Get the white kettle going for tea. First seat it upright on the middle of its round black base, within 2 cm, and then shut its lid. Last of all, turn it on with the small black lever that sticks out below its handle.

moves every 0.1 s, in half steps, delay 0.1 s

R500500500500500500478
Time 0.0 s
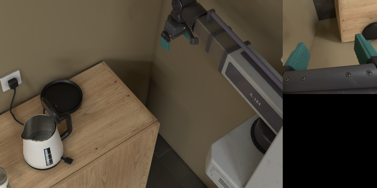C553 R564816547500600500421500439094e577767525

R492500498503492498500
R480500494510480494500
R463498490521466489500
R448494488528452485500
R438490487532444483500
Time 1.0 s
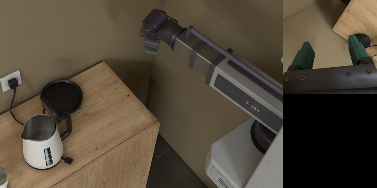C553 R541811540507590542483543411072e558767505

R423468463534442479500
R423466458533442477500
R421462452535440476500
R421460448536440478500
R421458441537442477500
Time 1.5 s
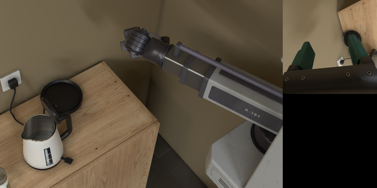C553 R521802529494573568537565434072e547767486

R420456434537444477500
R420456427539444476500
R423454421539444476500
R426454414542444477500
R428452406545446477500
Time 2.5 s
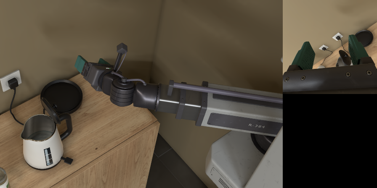C553 R487781487444529578578549538072e539767447

R491492482
hold
hold
hold
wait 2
R501506502
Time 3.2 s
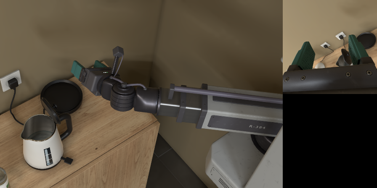C553 R485780483440526575576546546072e539767444

R500514500e500514500
R500526500e500524500
R500534500e498534501
R500544500e498542501
R500552500e498546501
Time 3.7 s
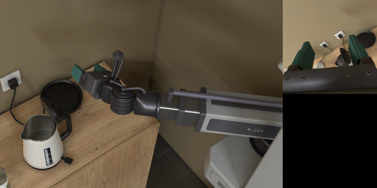C553 R485785483440526575576546545072e539772444

R500562500e498548501
R500558500e498548501
R500556500503500501500e498546501
R500554500e498546501
R500556500e498546501
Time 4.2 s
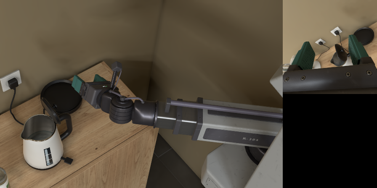C553 R485799483440528575577545545072e539784444

R500554500e498546501
R500554500e500548500
R500554500e500548500
R500554500e500546500
R500554500e500548500
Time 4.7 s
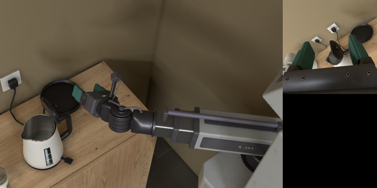C553 R485811483440528575577545545072e539796444

R500552500e500548500
R500554500e498546501
R500554500e500548500
R500554500e498546501
R500554500e500548500
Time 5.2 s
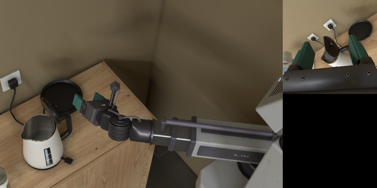C553 R485824483440528575577545545072e539809444

R500552500e500546500
R500554500e498548501
R500554500e500548500
R500552500e500548500
R500544500e500546500
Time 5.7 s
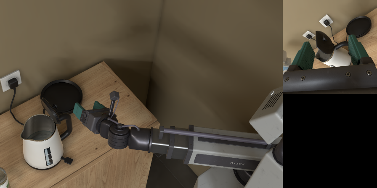C553 R485836483440528575577545545072e539821444

R500536500e500542500
R500524500e500528500
R500512500e500512500
hold
hold
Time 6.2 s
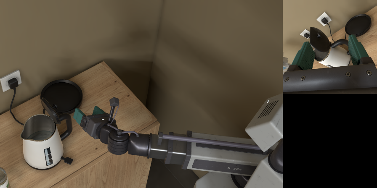C553 R485843483440526576577545546072e539830444

hold
R500502500
R500510500e500512500
R500522500e500524500
R500536500e500536500
R500544500e500542500
R500554500e498546501
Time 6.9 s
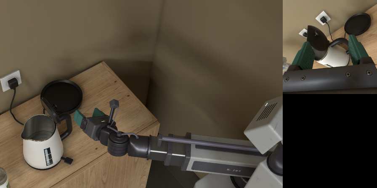C553 R485847483440526576577545546072e539834444

R500558500e498548501
R500558500e498548501
R500556500e498548501
R500554500e498548501
R500554500e498546501
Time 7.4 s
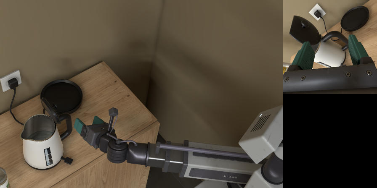C553 R485860483440528575577545545072e539846444

R500554500e498548501
R500554500e498546501
R500552500e500548500
R500554500e498546501
R500554500e500548500
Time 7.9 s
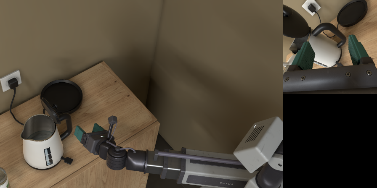C553 R485872483440528575577545545072e539859444

R500554500e498546501
R500552500e500548500
R500554500e500546500
R500554500e498548501
R500554500e498548501
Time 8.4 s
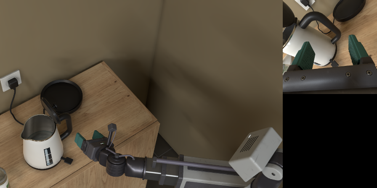C553 R485885483440528575577545545072e539871444

R500550500e500548500
R500540500e501548497
R500528500e500534500
R500514500e500516500
hold
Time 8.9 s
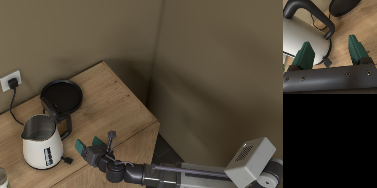C553 R485896483440526576577545546072e539883444

hold
R486498516
R472500531
R462500545
R459500551
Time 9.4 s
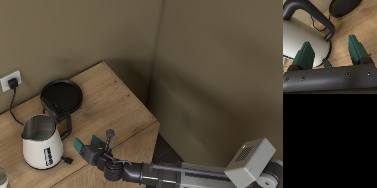C553 R482896486440526576577545545072e536883446

R458500554500502500500
R459500551
R460500550
R464498548
R469498540499500503500
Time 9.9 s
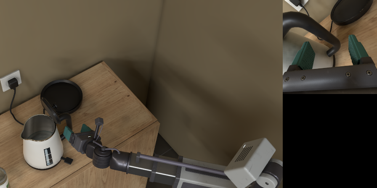C553 R472896499441526576577545545072e525883457

R474500530496502505485
R481500519494502509500
R486500511492502510500
R493500507491504512500
R495500503491504512500
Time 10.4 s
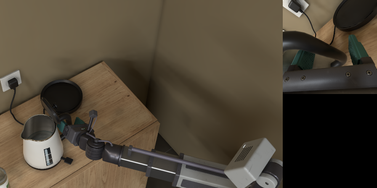C553 R465896506440526576575551542072e519883463

R497500502492504510500
R498500501494504509500
R498500501494502509500
R497500499494500506496
hold
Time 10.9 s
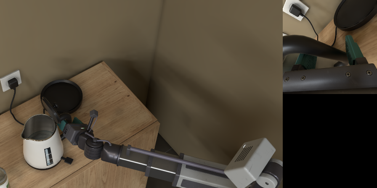C553 R465896506441526577573557537061e518883463

hold
hold
hold
hold
hold
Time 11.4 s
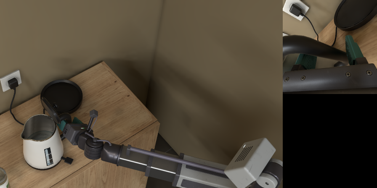C553 R465896506441525576573557538061e518883463

R498496501
R498484501e501482502
R500466500e501466502
R503452498e502456499
R502448496e503452501
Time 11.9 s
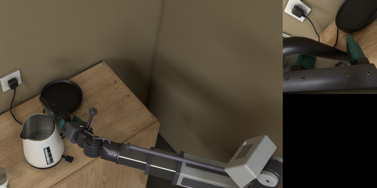C553 R464892507441526576574556538064e517880463

R502452496491500512500e504460500
R502470496e503480501
R503488498493500511490e503496501
Re501506502
hold
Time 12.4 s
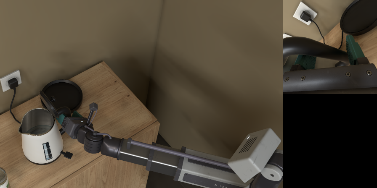C553 R464884506441526576573557538063e518872463

R502498499491500512500
hold
R502498499491500512500
R502496499491500512494
hold
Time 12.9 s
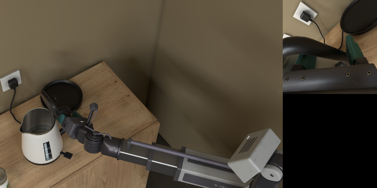C553 R464885507440526576572558537062e518872463

hold
R504498502
R504498507492502510500
R508498516492502510504
R510496527493502511500
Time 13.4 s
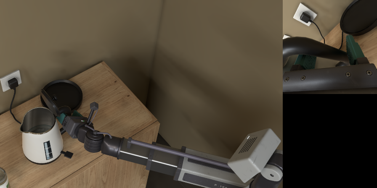C553 R465885508441526576572559536063e518872464

R512496539495504510500
R514498545494504509500
R517498558494506509500
R520498567492506510500
R523498580492506510500
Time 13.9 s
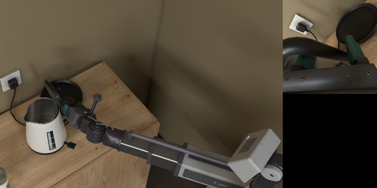C553 R467885520443526578573559534064e519872472

R526498588492506510500
R528496595494508509500
R528496598495510510500
R528496598495510510490
R526498592495508510500
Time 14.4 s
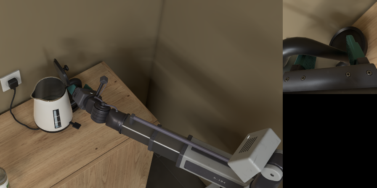C553 R473885544448526581575559529064e521871491

R524496584494506509500
R521496572495506510500e504504561
R516496561495506510500e504506552
R515496552496504512494e503508543
R512494539495502510500e503506536
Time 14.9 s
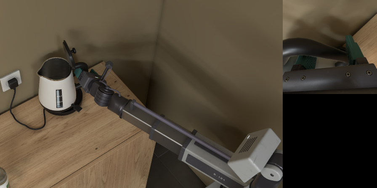C553 R478885564453527584577559524061e522872508

R512494530495502510500e505506527
R507494519e502506518
R505496511496502512500e502508511
R503496505e500508504
R503496501496500512491e501506502
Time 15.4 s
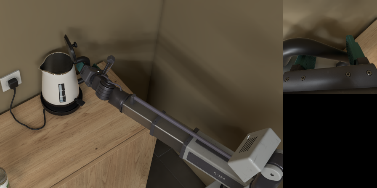C553 R480885570455527585577559522064e522871514

hold
hold
hold
R501496497497500511500
hold
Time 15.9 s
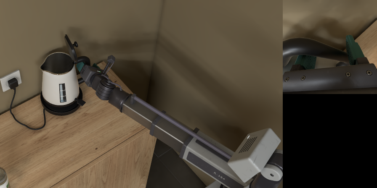C553 R480885571455526585577559523063e522872514

hold
hold
R503502498e502510499
R503514498e502522499
R502528499e502534499
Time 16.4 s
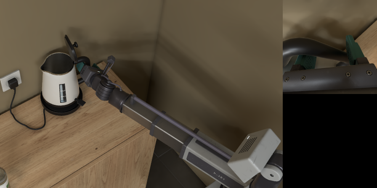C553 R480885571455526585577560523063e522872514

R501532497e500538500
R501524497e502530499
Re500514500
R500502500494500509504
hold
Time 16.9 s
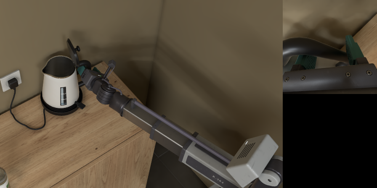C553 R480891570454525585576561523061e523879514

hold
hold
hold
hold
R497506499502500492511
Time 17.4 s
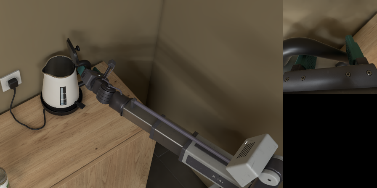C553 R480891570454526585576561523061e523878514

R497508499506500487500
R500506500508500486500
R501504497504500488500
R503500493505498485500
R508500490506498487500
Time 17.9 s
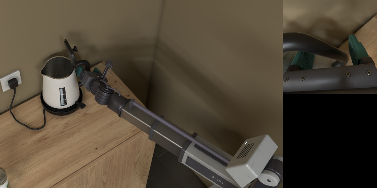C553 R480892570457527586583550525072e521879514

R518500475505498492500
R526500458
R527500448
R521500450
R512500469
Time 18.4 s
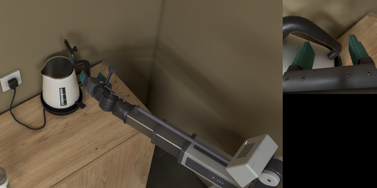C553 R485892561457527586585546528072e526879507

hold
hold
R498502501
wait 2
R500496500
R500486500e500486500
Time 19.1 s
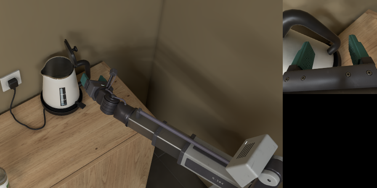C553 R486892559457527586585546528072e528879503

R500470500e500470500
R500454500e500458500
R500442500e502452499
R500440500e501452497
R500444500e502452499
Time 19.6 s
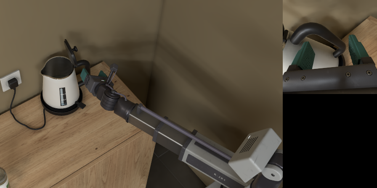C553 R486882559457525587584546528072e528871503

R500444500e500452500
R500446500e500454500
R500446500e500454500
R500448500e500454500
R500454500e500452500
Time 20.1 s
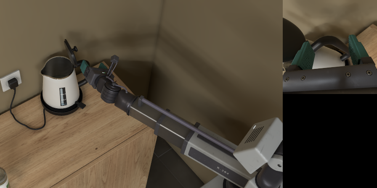C553 R486869559457525587584546528072e528859503

R500470500e498462501
R500486500e498482501
hold
hold
hold
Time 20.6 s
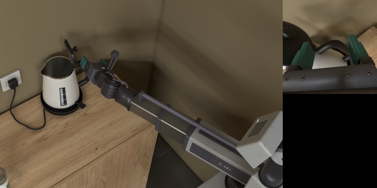C553 R486864559457526587585546528072e528851503

hold
R496490500506498499460
R493480500513498499460
R487472498519498500460
R483470496519498500500
R480468494522498501460
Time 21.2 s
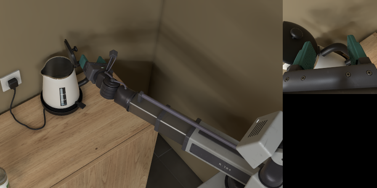C553 R484860558456518588584542533063e527851502

R474466492522498501460
R463466485520498502460
R450470479518500503460
R439478474511500503500
R433488468507500503500
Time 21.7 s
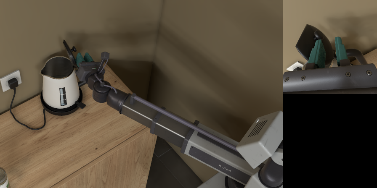C553 R475853555456503590584537540019e520851500

R431500465500500500500
R432512466495500496500
R438524472487500494500
R448534476481498493500
R462534481480498491500
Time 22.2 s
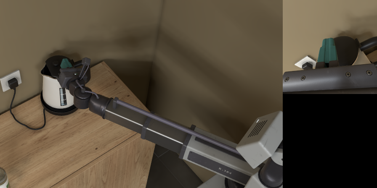C553 R459855547456508589584537538000e504851493

R477530486483500492500
R490524495487500494500
R494520499490500495500
R498516501491500496500
R500514500492500495500
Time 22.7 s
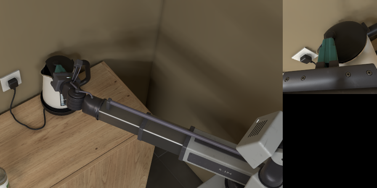C553 R454862544456521587586537534000e499851492

R500514500492500495500
R500514500492500495500
R500512500
hold
hold
R498504504500500500500
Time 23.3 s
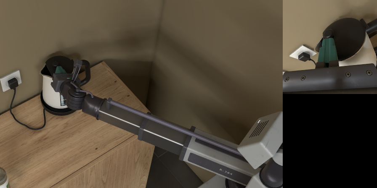C553 R454863544456525587587536534000e498851492

R498496501504500502500
R504488491508500505500
R516482476509500504500
R539490460507494496500
R557504451502490487500
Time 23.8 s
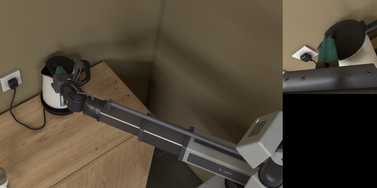C553 R455861542456519588586537535000e500852490

R563516457497484480500
R557522470497482476500
R543528490495482473500
R530532503493482474500
R519538512489482474500
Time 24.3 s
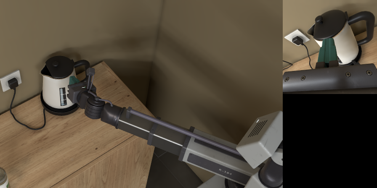C553 R469865533449527581586522546000e517851484

R517542513486484473500
R515544512483484473500
R515546512483484473500
R512544512482486474500
R511544510482486474500
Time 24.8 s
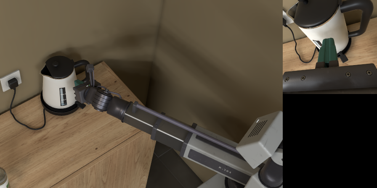C553 R473875536446548569582509557000e522851491

R510542508482486474500
R510536508484486477500
R507528507486490481500
R505520504491492485500
R502512503495496491500
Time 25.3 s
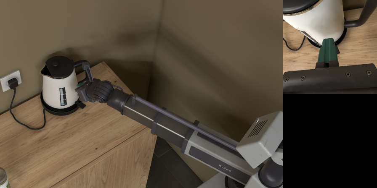C553 R476884539451568555576501565000e521851499

hold
hold
hold
R500504500
R500516500e502516499
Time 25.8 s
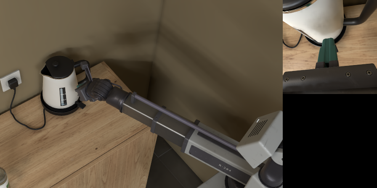C553 R476886539453571553574500567000e521851501

R500532500e502532499
R500548500e498542501
R500558500e498548504
R500560500e498548504
R500560500e497548502
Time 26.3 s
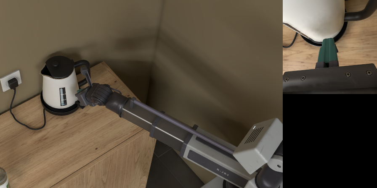C553 R476895539453572552575500567000e520859501

R500554500e500546500
R500554500e500546500
R500554500e500548500
R500546500e503548498
R500530500e502534496
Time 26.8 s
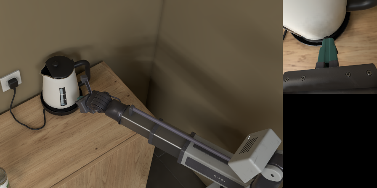C553 R476908539454572552575500567000e520872501

hold
hold
hold
hold
hold
R503492498505500504500
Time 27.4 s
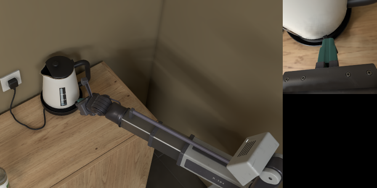C553 R476911539453571553575500567000e521876501

R507482493511500510540
R516470488517500516540
R526462482521500520540
R540456470524500520540
R553454460524500520540
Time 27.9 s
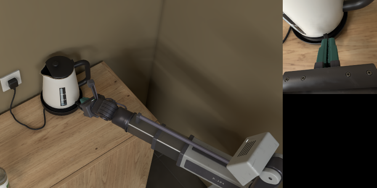C553 R480904536446558561575500567006e527876495

R563458454521500520540
R566466455517500516540
R559478462511500510540
R543488471505500504540
R522496486503500501540
